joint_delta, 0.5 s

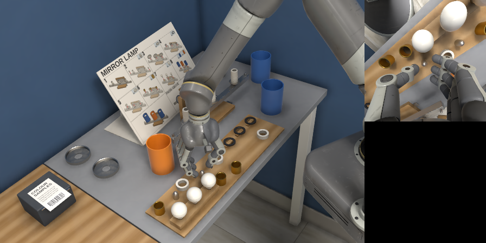R joints -28 34 15 117 -23 34 -32, 424 323 67, 1 4 -100, 24 97 4, 28, tips 0 -27 176, 30 25 178, 0 25 178, -30 25 178. Torso joints 814. Base. Camera -407 665 948, 74 -26 -62, -40 -91 -9

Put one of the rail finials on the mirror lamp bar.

R489529488501497465521501t500500500i500500500m500500500r500500500
